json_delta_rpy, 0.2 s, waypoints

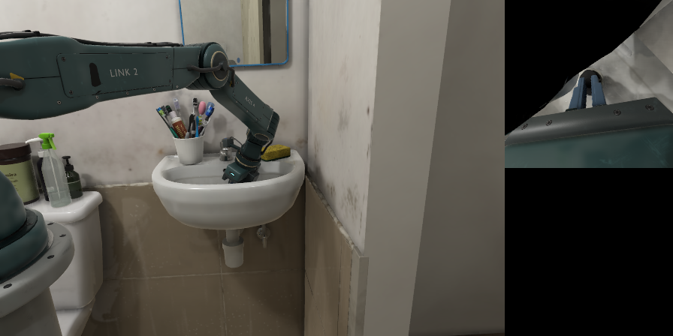R 599 -212 725, 25 40 -88, 85 -53 0, 11. Camera -261 -265 1073, 96 -1 -29, -3 -100 -4

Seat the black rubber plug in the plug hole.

{"arm": {"position": {"x": 0.0, "y": 0.0, "z": -8.4}, "grip": 0.00}}
